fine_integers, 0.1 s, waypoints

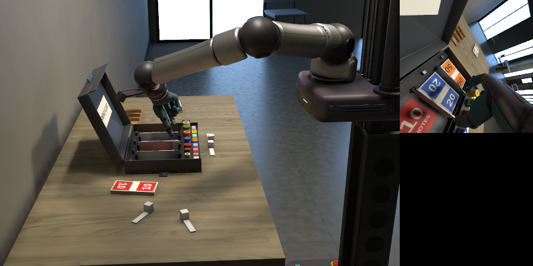R 549 -35 71, -33 2 -94, -1 -100 -2, 67, tips 15 6 124, 23 88 125, 7 88 125, -10 40 66, -21 40 60. Base. Camera 529 1523 671, -4 -93 -37, -100 5 -1
54944,-3519,7109,-30781,161,5303,6725,1513,574,12418,2335,8784,12528,669,8813,12548,-966,4017,6588,-2112,3960,5954,0,0,0

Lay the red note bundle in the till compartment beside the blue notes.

56439,4026,8473,-30965,794,3950,7231,1515,307,12416,2333,9036,12525,668,9068,12548,-970,4015,6588,-2177,3968,5913,67,-51,4
